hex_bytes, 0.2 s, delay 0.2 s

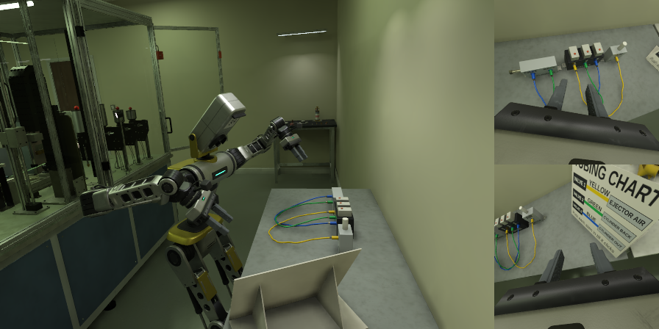R -92 429 881, 71 71 2, -17 20 -96, 50. L 242 399 1491, 51 77 -39, -60 0 -80, 36. Base. Camera 704, -2 27 96, 100 7 0

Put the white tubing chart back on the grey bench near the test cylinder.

7B4A2E81F97B8407F08AB800800800800800800AC3800800800
